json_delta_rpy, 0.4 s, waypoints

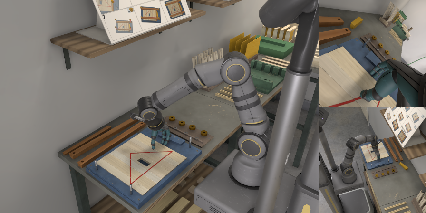R 388 122 43, 0 19 -98, 0 -98 -19, 46, tips 13 9 105, 18 68 105, 3 68 105. Base. Camera -238 831 807, 56 -64 -53, -76 -66 -1

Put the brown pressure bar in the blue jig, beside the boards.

{"arm": {"position": {"x": -0.3, "y": -0.8, "z": 53.5}, "rotation": {"roll": 0.0, "pitch": -0.1, "yaw": 0.0}, "grip": 0.56, "thumb": {"thumb_x": 0.0, "thumb_y": 1.0, "thumb_z": 0.0}, "index": {"index_x": 0.0, "index_y": 0.5, "index_z": 0.0}, "middle": {"middle_x": 0.0, "middle_y": 0.7, "middle_z": 0.0}}, "base": {"forward": 0.1, "left": 0.1, "turn_left": 0.0}}
